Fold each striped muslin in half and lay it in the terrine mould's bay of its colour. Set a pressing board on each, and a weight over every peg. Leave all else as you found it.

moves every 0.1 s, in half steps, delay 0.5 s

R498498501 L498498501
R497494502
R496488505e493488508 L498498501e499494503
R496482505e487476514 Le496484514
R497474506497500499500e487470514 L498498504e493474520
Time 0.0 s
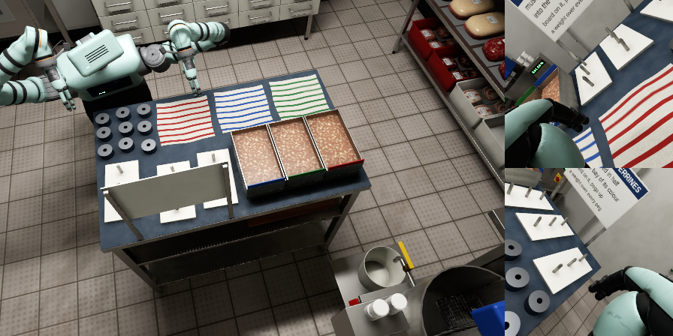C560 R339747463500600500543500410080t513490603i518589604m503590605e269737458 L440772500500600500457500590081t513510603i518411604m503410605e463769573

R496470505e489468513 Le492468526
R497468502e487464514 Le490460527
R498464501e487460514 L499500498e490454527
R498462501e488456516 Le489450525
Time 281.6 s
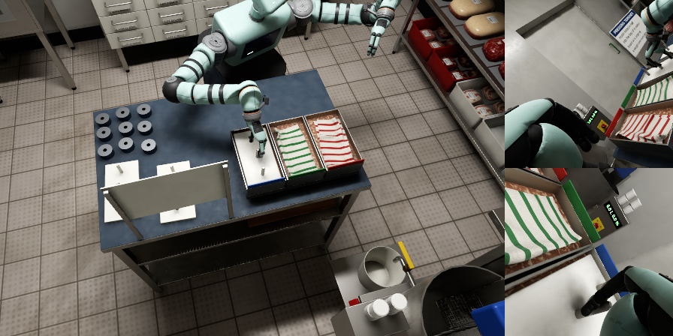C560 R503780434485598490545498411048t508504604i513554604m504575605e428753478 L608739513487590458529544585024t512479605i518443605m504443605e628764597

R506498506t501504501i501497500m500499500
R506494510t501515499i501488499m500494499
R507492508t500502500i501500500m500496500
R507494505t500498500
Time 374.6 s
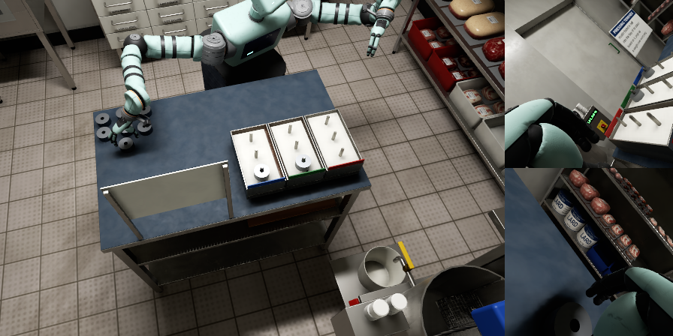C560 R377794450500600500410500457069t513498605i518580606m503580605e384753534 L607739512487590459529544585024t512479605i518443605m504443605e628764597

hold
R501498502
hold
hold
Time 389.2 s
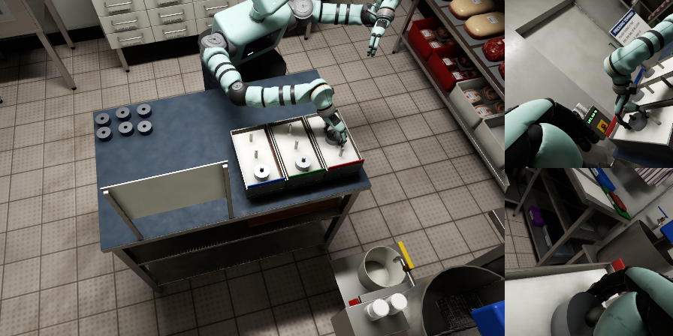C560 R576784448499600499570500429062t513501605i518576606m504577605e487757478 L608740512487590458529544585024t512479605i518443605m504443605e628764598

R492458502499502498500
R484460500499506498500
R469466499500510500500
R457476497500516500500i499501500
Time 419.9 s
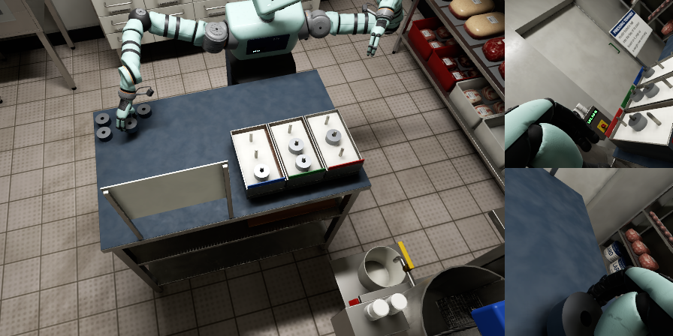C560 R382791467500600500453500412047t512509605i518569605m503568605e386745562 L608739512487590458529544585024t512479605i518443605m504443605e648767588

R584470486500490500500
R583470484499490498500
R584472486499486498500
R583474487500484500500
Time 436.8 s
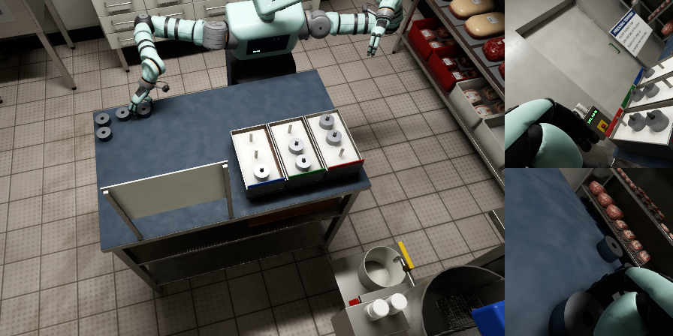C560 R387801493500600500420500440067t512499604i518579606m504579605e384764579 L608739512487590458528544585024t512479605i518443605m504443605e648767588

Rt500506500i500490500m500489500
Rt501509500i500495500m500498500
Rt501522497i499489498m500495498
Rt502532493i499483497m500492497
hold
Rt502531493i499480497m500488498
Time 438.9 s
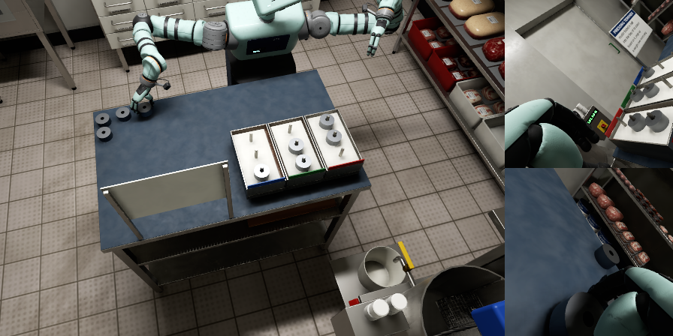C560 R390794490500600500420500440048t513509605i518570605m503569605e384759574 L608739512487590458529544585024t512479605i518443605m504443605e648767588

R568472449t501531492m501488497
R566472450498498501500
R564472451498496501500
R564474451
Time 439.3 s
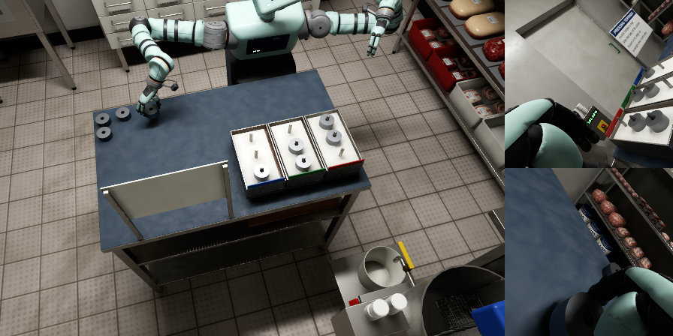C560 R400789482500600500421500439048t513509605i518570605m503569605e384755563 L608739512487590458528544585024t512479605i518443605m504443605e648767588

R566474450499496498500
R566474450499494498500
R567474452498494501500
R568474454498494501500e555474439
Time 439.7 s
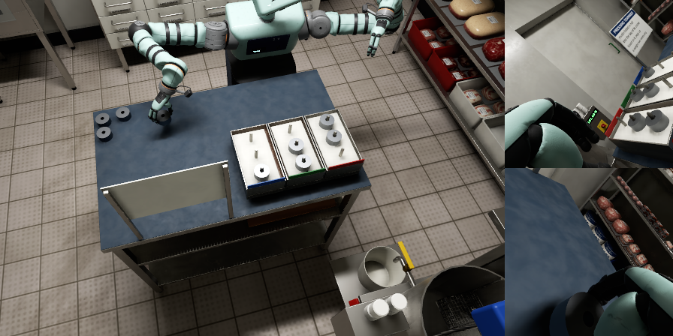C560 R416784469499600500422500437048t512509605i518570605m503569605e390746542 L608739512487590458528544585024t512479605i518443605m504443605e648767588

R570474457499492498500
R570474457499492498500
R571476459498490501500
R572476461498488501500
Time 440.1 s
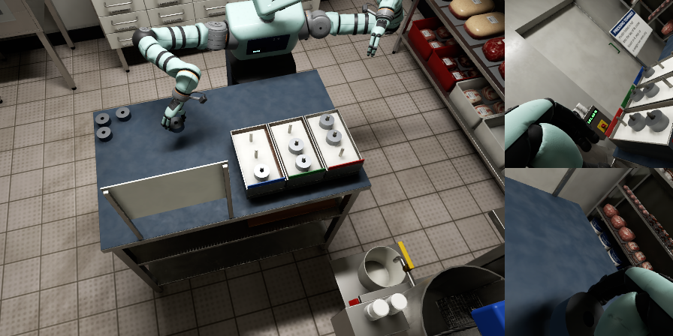C560 R429780458500600501424500435048t512509604i518570605m503569605e397742530 L608739512487590458528544585024t512479605i518443605m504443605e648767588

R570476462499488498500
R569478460499490498500
R569478460497490499500
R570478462497488499500
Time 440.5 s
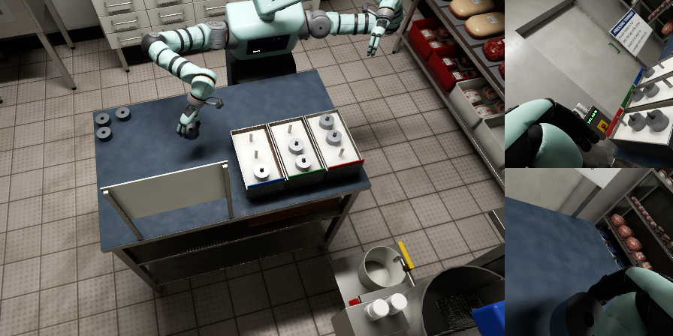C560 R447775446500600501428500430048t512509604i518570605m503569605e412736515 L608739512487590458528544585024t512479605i518443605m504443605e648767588

R568478466498488501500
R563480473498490501500
R558484480497492499500
R554488485497492499500
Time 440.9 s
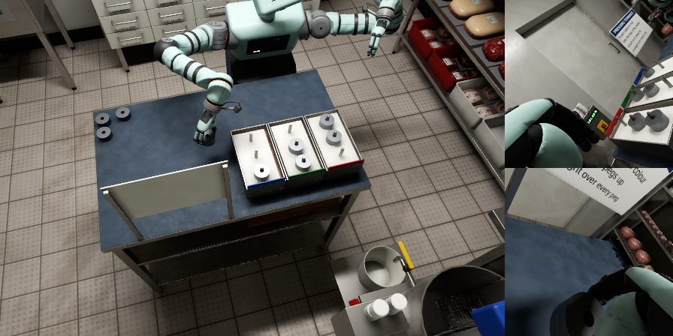C560 R461772438500600501434501425048t512509604i518570605m503569605e423735508 L608739512487590458528544585024t512479605i518443605m504443605e648767588

R552492493499492498500
R548496500499494498500
R546498504499494498500
R542498506500494500500
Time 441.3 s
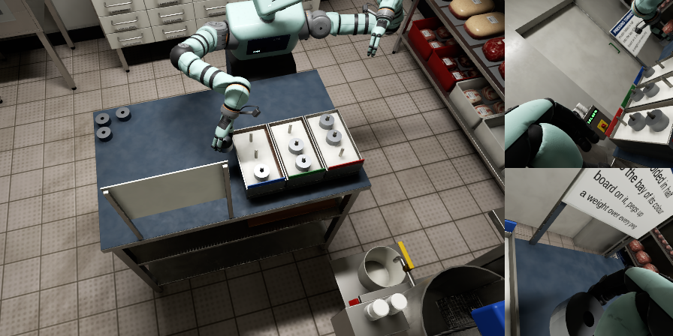C560 R479768429499600501441500420048t512509604i518570605m503569605e441735500 L608740512487590458528544585024t512479605i518443605m504443605e648767588

R541498507498494501500
R536496507
R529496506499496498500
R522496506
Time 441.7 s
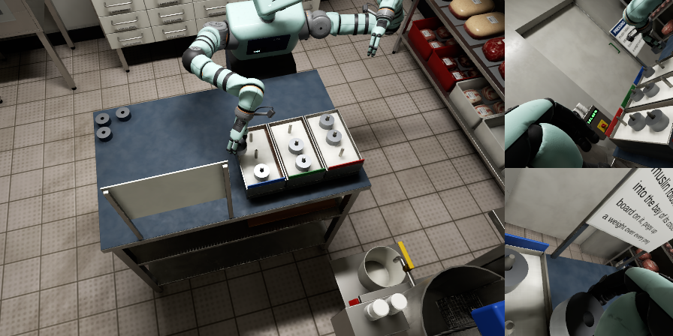C560 R489768427500600500444500417048t512509604i518570605m503569605e448736499 L608740512487590458528544585024t512479605i518443605m504443605e648767588

R514494504500498500500
R506494503
R502494503
hold
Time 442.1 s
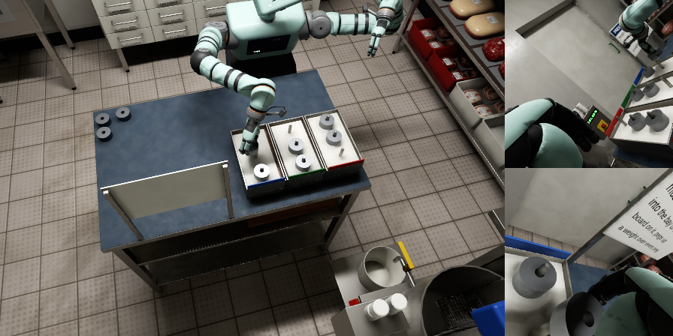C560 R499769427499600500448500415048t512509604i518570605m503569605e455736498 L608740512487590458528544585024t512479605i518443605m504443605e648767588

hold
hold
hold
R496494505
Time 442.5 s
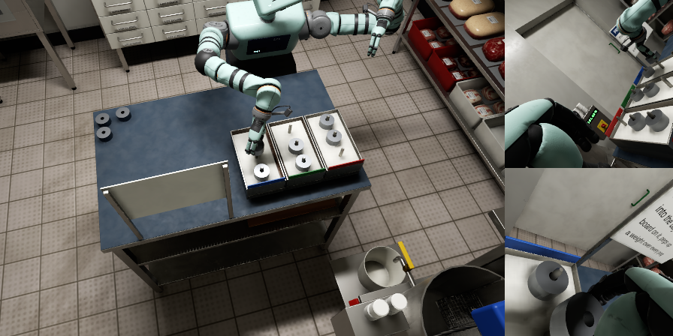C560 R503769428500600500449500414048t512509604i518570605m503569605e458737497 L608740512487590458528544585024t512479605i518443605m504443605e648767588

R494494506
hold
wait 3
R498496504
R497498502
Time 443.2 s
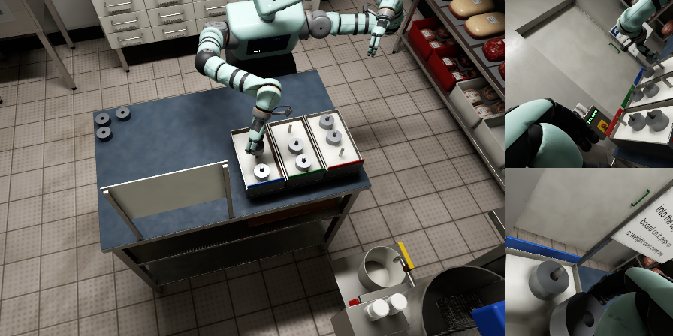C560 R503769428500600500449500414048t512509604i518570605m503569605e458737497 L608740512487590458528544585024t512479605i518443605m504443605e648767588

R497502502498498501500
R498504504
R496504505
R496502505
R498502504
R498504504
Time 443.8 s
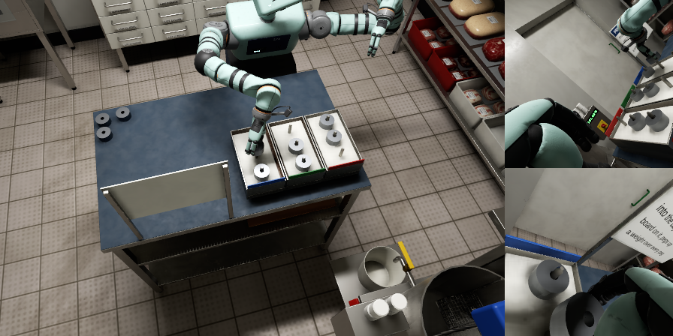C560 R503770428499600499450499413048t512509604i518570605m503569605e457737497 L608740512487590458528544585024t512479605i518443605m504443605e648767588

R498504504
R498504504
R498504504
R498504504
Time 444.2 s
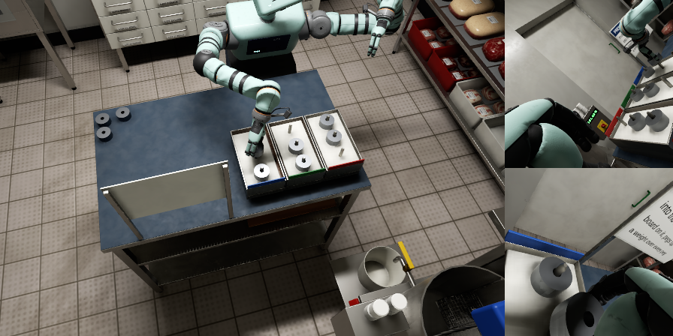C560 R503773428499600499450499413048t512509604i518570605m503569605e456738497 L608740512487590458528544585024t512479605i518443605m504443605e648767588

R498504504
R498504504
R497502502
R497502502
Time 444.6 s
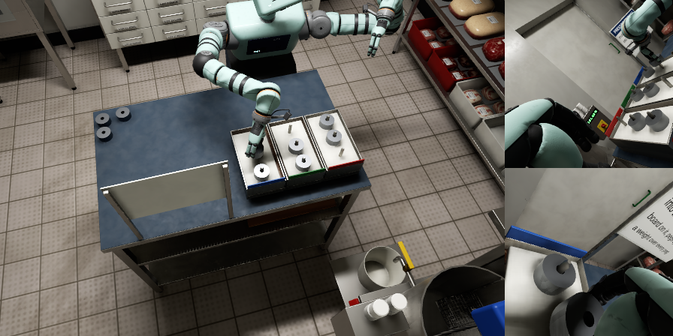C560 R503775428499600499450499413048t512509604i518570605m503569605e456739496 L608740512487590458528544585024t512479605i518443605m504443605e648767588

R498504504
R498504504
R498502504
R498504504
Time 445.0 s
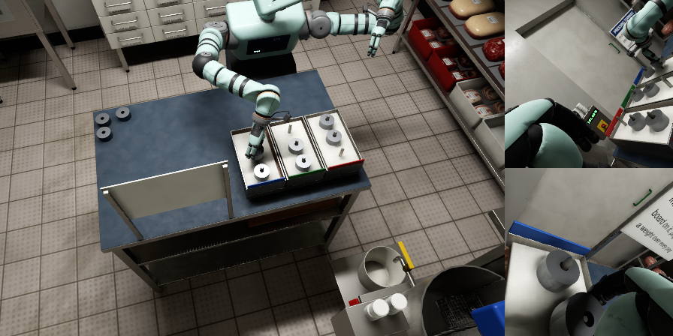C560 R503777428499600499450499413048t512509604i518570605m503569605e456739496 L608740512487590458528544585024t512479605i518443605m504443605e648767588

R498504504
R498504504
R498504504
R498504504
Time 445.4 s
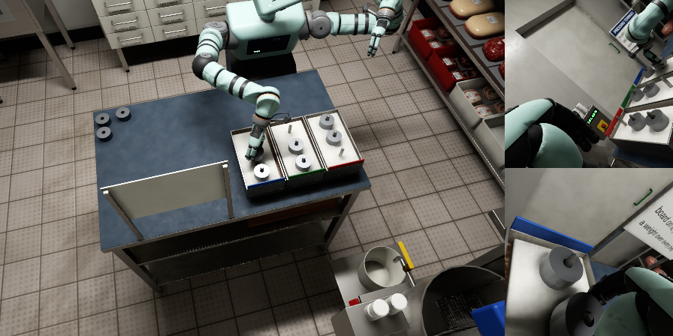C560 R503779428499600499450499413048t512509604i518570605m503569605e455740496 L608740512487590458528544585024t512479605i518443605m504443605e648767588

R497502502
R497502502
R498500504
R498500504
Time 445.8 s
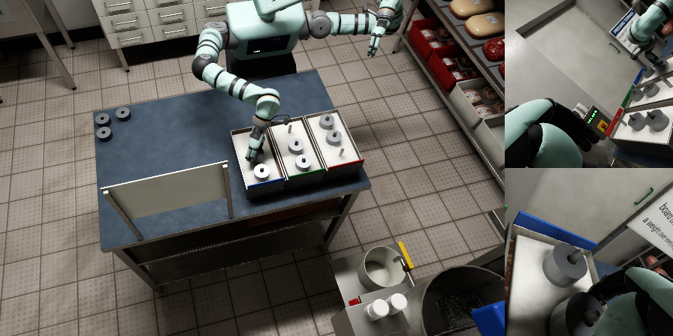C560 R503782428499600499450499413048t512509604i518570605m503569605e455741496 L608740512487590458528544585024t512479605i518443605m504443605e648767588

hold
hold
hold
R497504502t501524496i499485498m501490498
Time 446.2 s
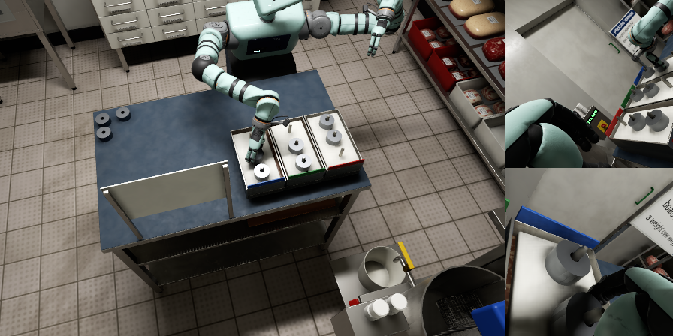C560 R503783428499600499450499413048t512509604i518570605m503569605e455742495 L608740512487590458528544585024t512479605i518443605m504443605e648767588

Rt500508500i500495500m500497500
Rt500499500i500501500m500501500
Rt500499500m500501500
Rt500499500i500502500m500502500
Rt500499500i500502500m500502500
R498496504t500494499i500506500m500505500
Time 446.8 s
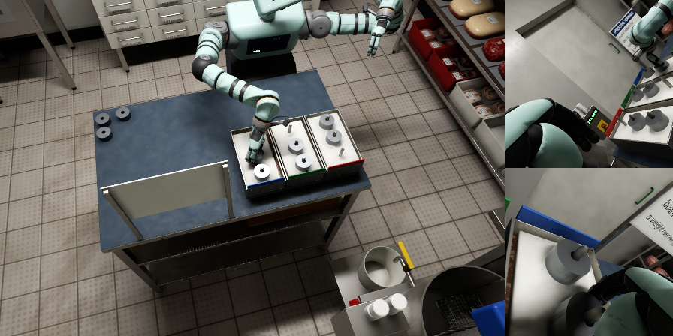C560 R503784428499600499450499413048t512509604i518570605m504570605e454743495 L608740513487590458528544585024t512479605i518443605m504443605e648767588

Rt500493500m500505500
Rt500497500i500502500m500502500
hold
Rt501502500
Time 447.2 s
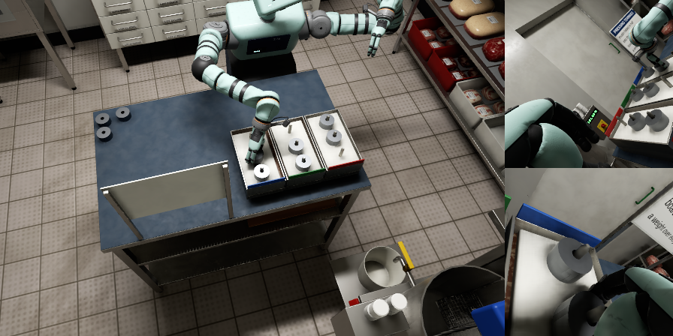C560 R503784428499600499450499413053t512506605i518572605m503572605e454743495 L608740512487590458528544585024t512479605i518443605m504443605e648767588

hold
Rt500501500
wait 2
R497492502
R497486502m500501500
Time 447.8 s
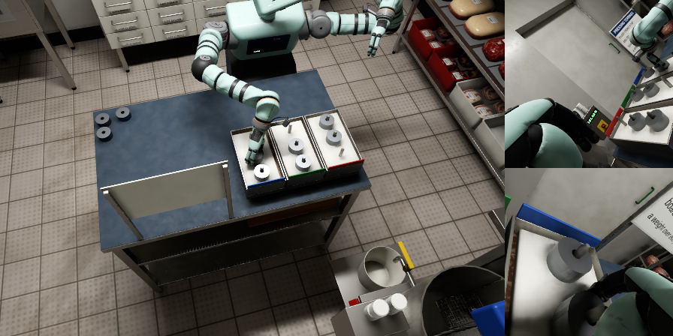C560 R503784428499600499450499413061t513502604i518576605m503575605e454743495 L608740512487590458528544585024t512479605i518443605m504443605e648767588

R499478503
R499470503
R498460504
R495456503t500499500
R490458503
R481462504500502500500i500501500m500501500
R462468506e480484509
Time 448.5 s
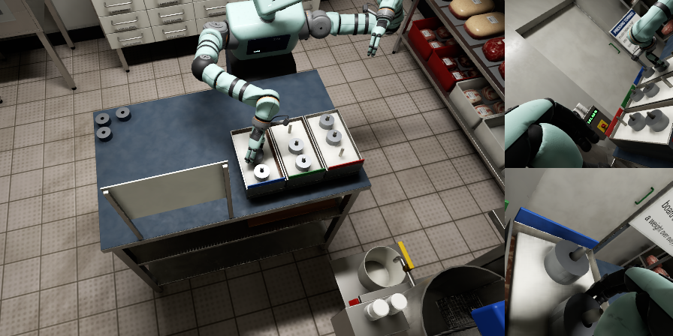C560 R503781428499600499450499413061t513502604i518576605m503576605e455741496 L608740512487590458528544585024t512479605i518443605m504443605e648767588

R443476510500502500500t500499500i500502500m500502500
R425486513
R412492516502504499500t500498500
R411498521m500501500
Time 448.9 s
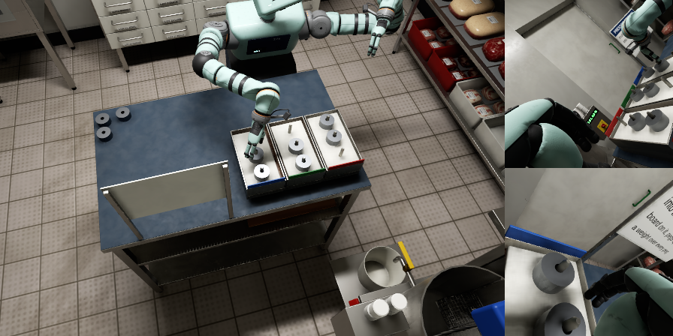C560 R502772428499600499450499413062t512502604i518576605m503576605e455738497 L608740512487590458528544585024t512479605i518443605m504443605e648767588

R410502524500502500500
R410504529500502500500
R411506530502504499500i500501500
R412508532
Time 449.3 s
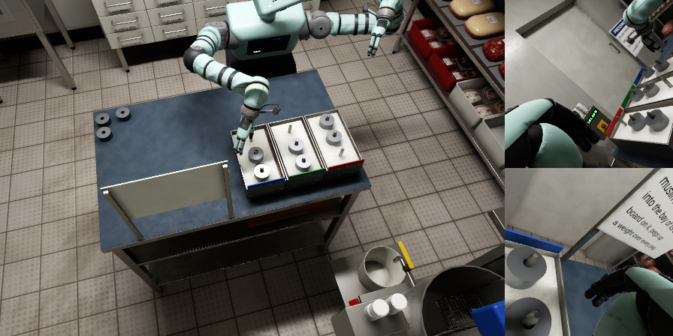C560 R488769430499600499449499414064t512501604i518578605m503578605e441735500 L608740512487590458528544585024t512479605i518443605m504443605e648767588

R412510532501502502500
R412510532501502502500
R412508532500504500500m500501500
R412508532
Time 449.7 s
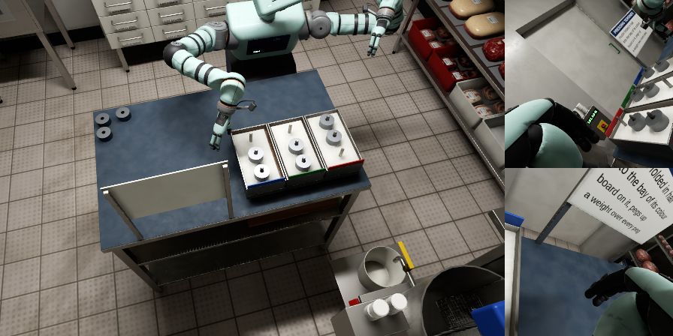C560 R468770435500600499447499415066t512500604i518578605m503579605e423736507 L608740512487590458528544585024t512479605i518443605m504443605e648767588

R412508532
R414508531502502499500
R414508531503504501500t500499500
R413508534501504502500
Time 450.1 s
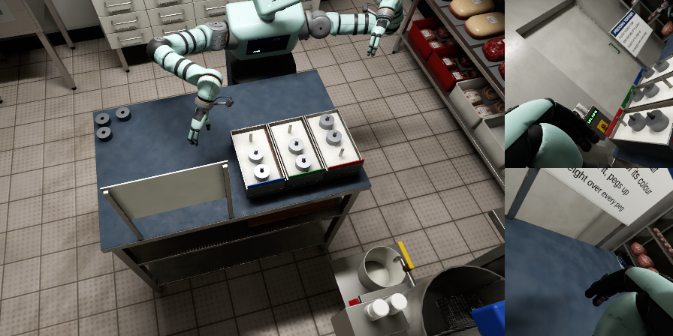C560 R449773442500600499445499416066t512500604i518579606m503579605e408740518 L608740512487590458528544585024t512479605i518443605m504443605e648767588

R413510534
R414510536500502500500
R416510535i500501500
R416510535500502500500
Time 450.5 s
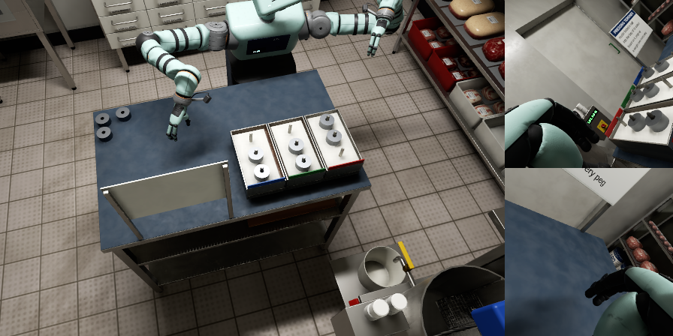C560 R429775449500600500444500417067t512500604i518579606m503579605e397743530 L608739512487590458529544585024t512479605i518443605m504443605e648767588

R416512535
R417512536
R414510536501502502500m500501500e488514546
R414510536e489518541
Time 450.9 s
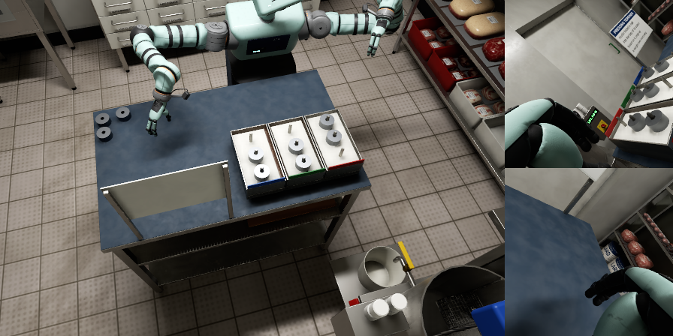C560 R410778456500600500442500418068t512499604i518579606m503579605e389747544 L608739512487590458529544585024t512479605i518443605m504443605e648767588

R417512536500502500500e492516539
R417512536e495514535
R416510535498502501500e496512530
R416510535e497510523
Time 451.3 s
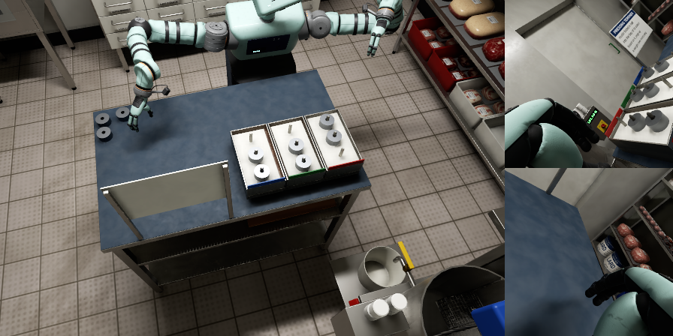C560 R394781463500600500442500419068t512499604i518580606m503579605e386748554 L608739512487590458529544585024t512479605i518443605m504443605e648767588

R419512535501502502500e498510517
R426516531e498510513
R434520526500502500500
R447526521
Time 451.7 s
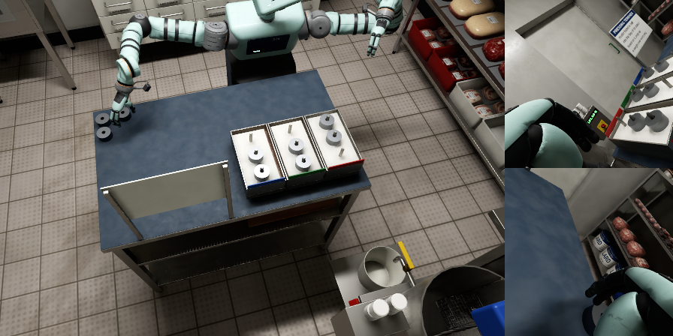C560 R372785471500600500441500419069t512499604i518580606m503580605e384753565 L608739512487590458529544585024t512479605i518443605m504443605e648767588

R462530515
R474530508
R485530506t500502500
R495528503t500501500i500499500m500499500
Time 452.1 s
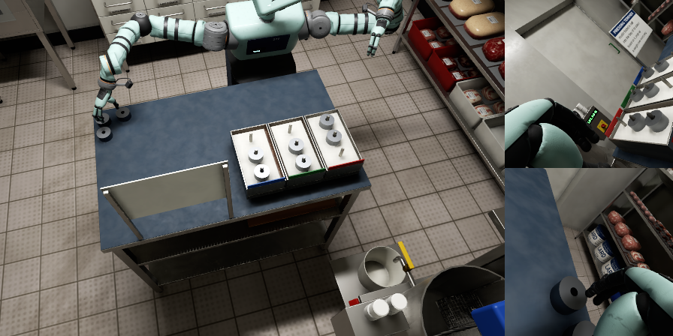C560 R354788478500600500440500420069t512499604i518580606m503580605e384755569 L608739512487590458529544585024t512479605i518443605m504443605e648767588

R499522503i499500500m501500500
R501512502i500499500m500499500
R501506502
hold
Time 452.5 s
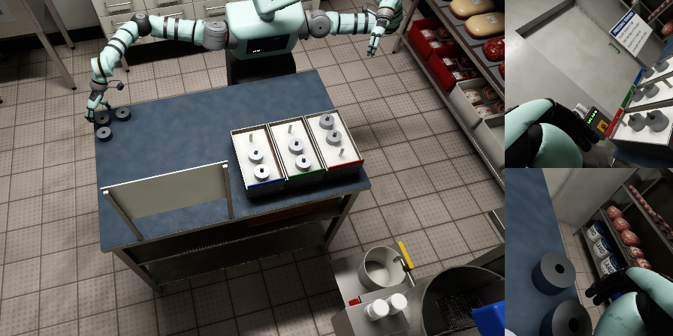C560 R347796481501600500439501420069t512499604i518580606m503580605e384756570 L608739512487590458529544585024t512479605i518443605m504443605e648767588

hold
hold
hold
hold
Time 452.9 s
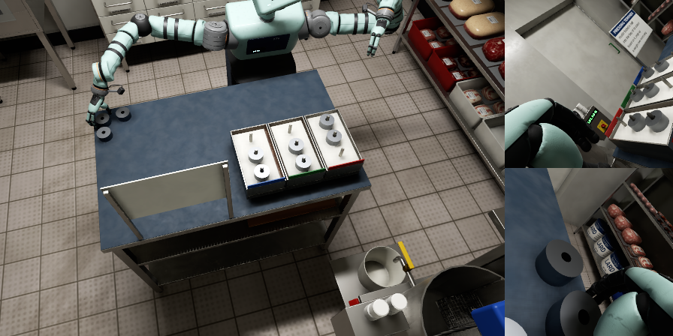C560 R346801481500600500439500420067t512500604i518579606m504580605e384756570 L608739512487590458529544585024t512479605i518443605m504443605e648767588

R504496502
R505496501
R503496501
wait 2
Rt500503500i500498500m500497500
Rt500509500i500492500m500492500
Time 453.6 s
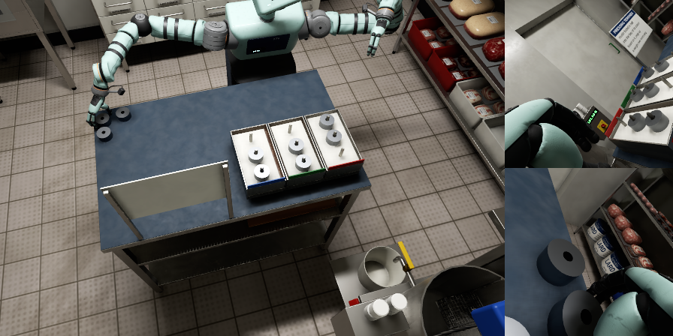C560 R346801481500600500439500420067t512500604i518579606m503579605e384756570 L608739512487590458529544585024t512479605i518443605m504443605e648767588

Rt500513500i500489500m500488500
Rt500512500i500489500m500488500
Rt500507500i499500500
Rt501510499i499494499m500498499
Rt502522497i499486499m500495499
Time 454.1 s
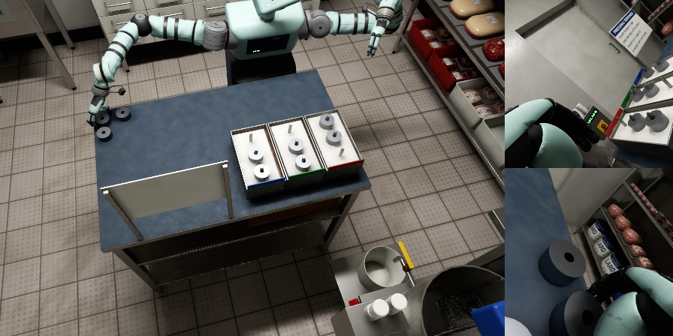C560 R347801481500600500439500420060t512503604i518576606m503576605e384756570 L608739512487590458529544585024t512479605i518443605m504443605e648767588

Rt503530493i500480497m500491497
hold
Rt503531492i499478496m501488497
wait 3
R501494502
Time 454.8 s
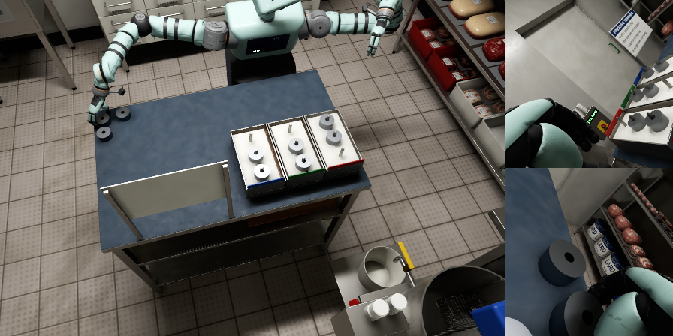C560 R347801481500600500439500420047t512510604i518570605m503570605e384756570 L608739512487590458529544585024t512479605i518443605m504443605e648767588

R501488502
R501480502e501504497
R501472502e500504496
R502464503
R506454503
R513456499
R525458495
R538462490
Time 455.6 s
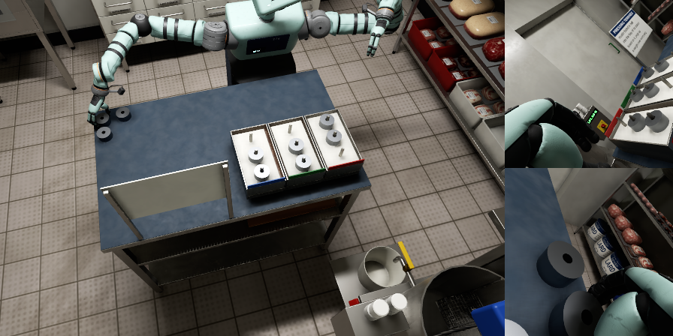C560 R346800480500600500439500420047t513510604i518570605m503570605e384757570 L607739512487590458529544585024t512479605i518443605m504443605e648767588

R549466488
R563472485
R574476480e501496486
R580478479500498500500
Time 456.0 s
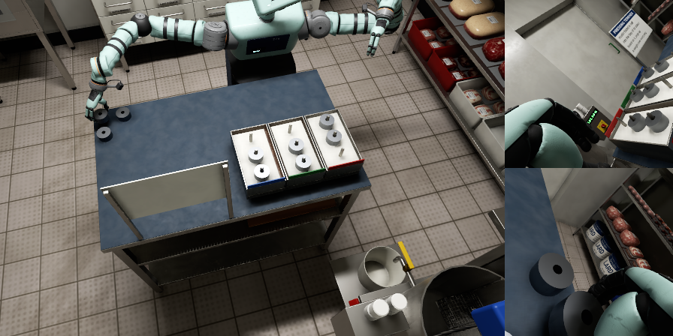C560 R348792480500600500439500421047t513510604i518570605m503570605e384755570 L608739512487590458529544585024t512479605i518443605m504443605e648767588

R582480478
R584482477
R585482479
R585480479500498500500
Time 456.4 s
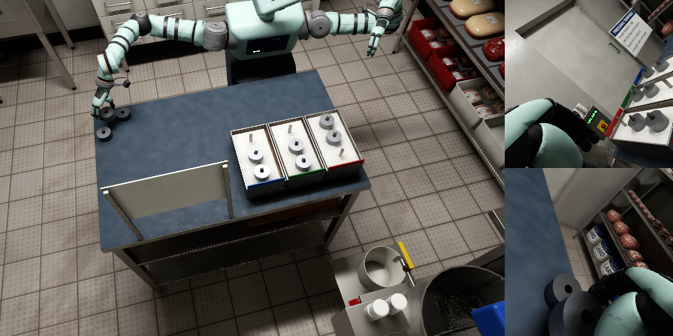C560 R360786476500600500439500421047t513510604i518570605m503570605e384754568 L608739512487590458529544585024t512479605i518443605m504443605e648767588

R584480477
R584482477
R585480479499498498500
R583480480
